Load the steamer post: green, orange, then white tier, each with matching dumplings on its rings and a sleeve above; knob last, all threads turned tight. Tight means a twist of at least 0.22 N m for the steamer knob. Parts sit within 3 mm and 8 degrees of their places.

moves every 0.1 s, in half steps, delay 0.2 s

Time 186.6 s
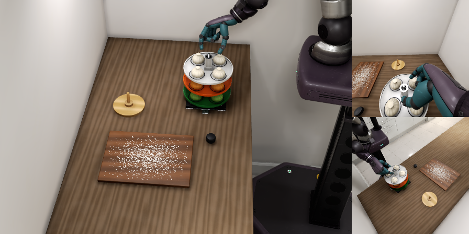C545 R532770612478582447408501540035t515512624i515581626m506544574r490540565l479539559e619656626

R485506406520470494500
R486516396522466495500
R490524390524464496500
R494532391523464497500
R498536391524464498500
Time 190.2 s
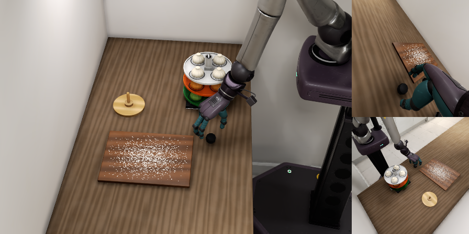C545 R532811550500600500412500453069t515506624i523590625m506591625r490540566l479539559e577675569

R503522499i500499500m500499500
R503514499t501514499i500493500m500494499r500500498l500500499
Rt500504500i500497500m500497500r500500499l501500500
Rt500512498i500493499m500492499r500500498l500500498
Rt499494501i500503500m500502501r500500501l500500501
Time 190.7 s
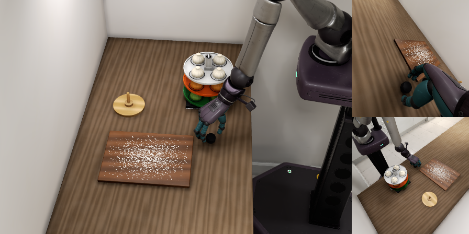C545 R532817550500600500412500453048t515516624i523579626m506580625r490540566l479539559e573679566

hold
Rt500492501
hold
R501498503
hold
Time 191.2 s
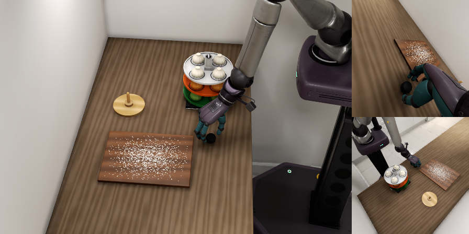C545 R532817550499600500412500453048t515516625i524579626m506579626r490540566l479539560e573679566

hold
hold
R503504502t500507500i500495500m500494500
R503508502
R503512502t500506500i500495500m500494500
R502512501t500505500i500494500m500494500
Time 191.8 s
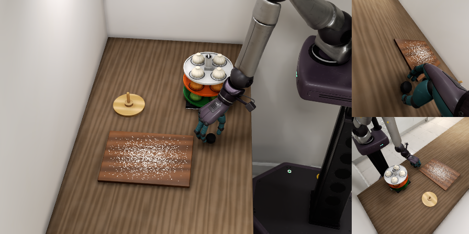C545 R531817550499600500412500453043t515518625i524577626m506576626r490540566l479539560e573679566

Rt500504500i500494500m500494500
Rt500505500i500494500m500494500
Rt500500499i500494500m500499500
Rt500504499i500498500m500498499
Rt501510498i500497499m500496498r500500498l500500498
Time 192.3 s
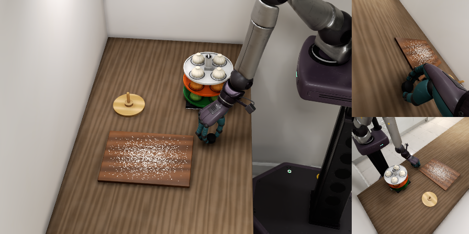C545 R531819550499600500412499453031t515523625i524569626m506568626r490540566l479539560e572681565

Rt501514497i499496498m500494497r500500497l501500497
Rt501510498i499496499m500496499
Rt501510498i499495499m500495499r500500497l501501497
R501490505500502500500r500500497
R501476510500506500500m500494498l500500498
